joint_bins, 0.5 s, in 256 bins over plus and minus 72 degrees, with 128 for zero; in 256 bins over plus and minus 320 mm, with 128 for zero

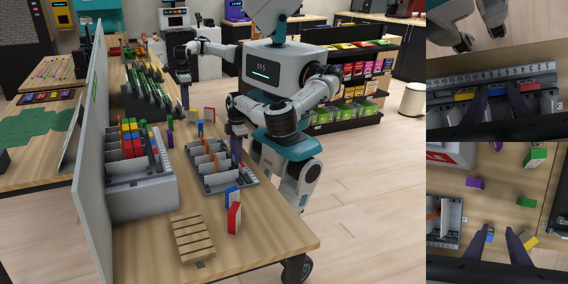R joints 99 82 -91 129 -84 95 -119, 328 -339 163, 0 0 -100, -24 -97 0, 42. L joints 83 20 -101 123 77 -83 -89, 292 36 43, 1 1 -100, 24 97 1, 43. Torso joints 398. Base. Camera 912 887 706, -45 -75 -49, -85 53 -3

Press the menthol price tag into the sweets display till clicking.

128 128 128 128 128 128 128 83 127 128 128 127 127 128 128 66 128 128 128 128
